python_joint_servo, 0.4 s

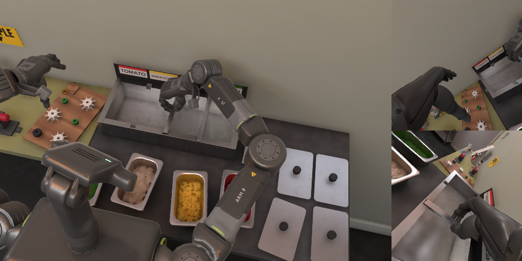R joints 104 25 -87 70 -62 69 128, 583 -39 100, 5 1 -100, -4 100 0, 10, tips 15 35 124, 23 60 125, 6 59 125, -10 43 56, -22 42 51. L joints 132 65 -73 126 83 -93 59, 433 249 313, 26 0 -97, -97 0 -26, 96, tips 15 12 123, 21 -106 124, 4 -106 125, -13 -107 122, -28 -104 102. Torso joints 174. Base. Camera -112 -269 1077, 53 12 -84, 22 -97 1
right.servo_j([1.818, 0.440, -1.521, 1.226, -1.075, 1.197, 2.241])
right.gripper.move(0.010)
right.move_thumb(0.015, 0.035, 0.124)
right.move_index(0.023, 0.060, 0.125)
right.move_middle(0.006, 0.059, 0.125)
right.move_ring(-0.010, 0.043, 0.056)
right.move_little(-0.022, 0.042, 0.051)
left.servo_j([2.310, 1.142, -1.280, 2.203, 1.443, -1.632, 1.036])
left.gripper.move(0.096)
left.move_thumb(0.015, 0.012, 0.123)
left.move_index(0.021, -0.106, 0.124)
left.move_middle(0.004, -0.106, 0.125)
left.move_ring(-0.013, -0.107, 0.122)
left.move_little(-0.028, -0.104, 0.102)
torso.move(0.174)
base.move(0.000, 0.000, 0.000)

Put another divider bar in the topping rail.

right.servo_j([1.804, 0.422, -1.519, 1.181, -1.042, 1.239, 2.237])
right.gripper.move(0.000)
right.move_thumb(0.017, 0.055, 0.117)
right.move_index(0.022, 0.050, 0.121)
right.move_middle(0.005, 0.049, 0.120)
right.move_ring(-0.011, 0.042, 0.056)
